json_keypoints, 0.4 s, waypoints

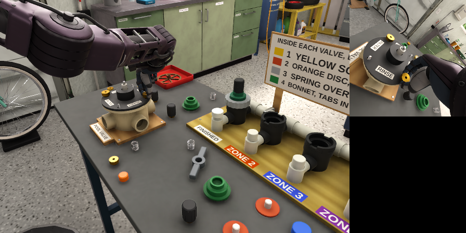R 480 -290 114, 0 0 -100, 39 92 0, 17, tips 13 23 104, 20 53 105, 5 53 105, -8 34 53, -18 33 48. Base. Camera -13 -812 471, 65 55 -53, 62 -78 -5
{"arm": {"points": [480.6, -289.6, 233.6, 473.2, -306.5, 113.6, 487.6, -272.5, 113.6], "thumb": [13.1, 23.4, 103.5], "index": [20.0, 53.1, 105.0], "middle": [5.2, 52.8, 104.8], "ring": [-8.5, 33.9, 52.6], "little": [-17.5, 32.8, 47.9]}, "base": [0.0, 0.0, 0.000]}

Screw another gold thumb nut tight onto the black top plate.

{"arm": {"points": [480.4, -290.1, 232.9, 472.5, -297.6, 113.0, 487.2, -284.1, 112.8], "thumb": [15.1, 48.9, 93.5], "index": [18.0, 37.0, 99.0], "middle": [3.9, 36.7, 97.8], "ring": [-8.4, 33.9, 50.0], "little": [-17.2, 33.4, 45.3]}, "base": [0.1, 0.0, 0.000]}
